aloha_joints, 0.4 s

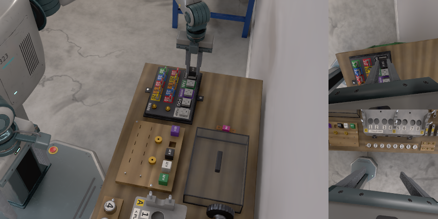R joints 126 70 -89 128 -58 109 -117, 383 -364 317, 0 0 -100, 0 -100 0, 128. L joints 96 60 -106 106 -91 78 -38, 569 383 34, 0 0 -100, 99 11 0, 27. Torso joints 668. Camera 798 -663 1085, -20 60 -77, 95 32 0
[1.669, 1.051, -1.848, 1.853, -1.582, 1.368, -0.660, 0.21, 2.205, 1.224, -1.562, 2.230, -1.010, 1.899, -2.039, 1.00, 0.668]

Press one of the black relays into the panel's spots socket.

[1.664, 1.046, -1.847, 1.841, -1.574, 1.370, -0.669, 0.29, 2.203, 1.225, -1.562, 2.232, -1.011, 1.897, -2.039, 1.00, 0.668]
